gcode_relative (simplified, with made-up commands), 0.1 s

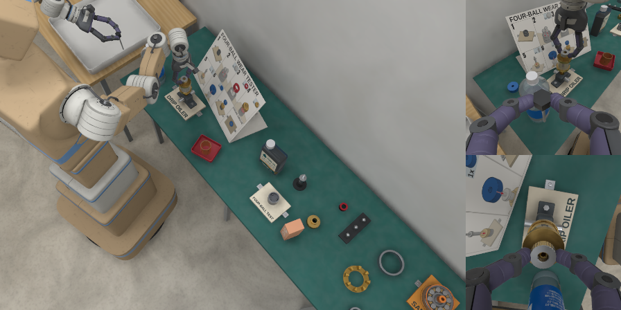R 474 -169 913, 0 0 -100, -99 13 0, 23, tips 0 -20 145, 0 19 146. L 405 88 1064, 43 -70 -58, -85 -52 0, 13, tips 0 14 146, 0 -16 146. Base. Camera -196 -831 2274, 34 20 -92, 58 -82 3

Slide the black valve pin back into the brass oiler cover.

T1 G91 G1 X0.0 Y0.0 Z0.0 A-0.1 B0.0 C-6.1 S7.6
T2 G91 G1 X0.0 Y0.0 Z0.0 A0.0 B0.0 C0.0 S0.0
